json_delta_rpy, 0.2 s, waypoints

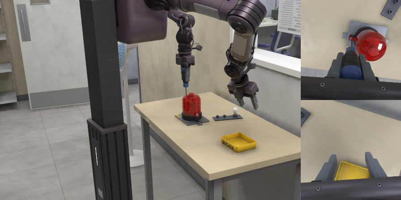R 428 -248 945, 48 13 -87, 26 -97 0, 55. L 400 171 979, 0 0 -100, -9 -100 0, 29. Base. Camera -651 -1378 1476, 45 84 -31, 87 -49 -5

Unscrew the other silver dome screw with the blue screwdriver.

{"right": {"position": {"x": -0.3, "y": 0.1, "z": 0.1}}, "left": {"position": {"x": 0.2, "y": -0.1, "z": 0.5}, "rotation": {"roll": 0.0, "pitch": 0.1, "yaw": -28.0}, "grip": 0.00}}
